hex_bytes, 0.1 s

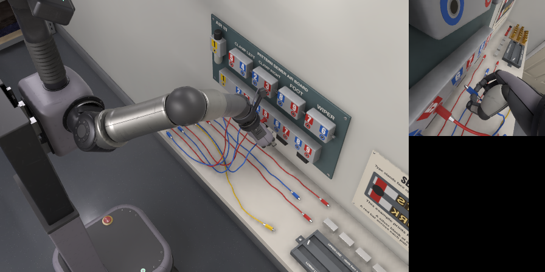R 154 1132 914, 16 84 52, 59 34 -73, 1, tips 15 28 90, 16 46 91, 5 38 52, -8 36 46. Base. Camera 1269, -3 77 63, 100 4 0

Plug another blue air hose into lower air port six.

8258078107827F77CCFFF800800800800800800800800800800800800800800800
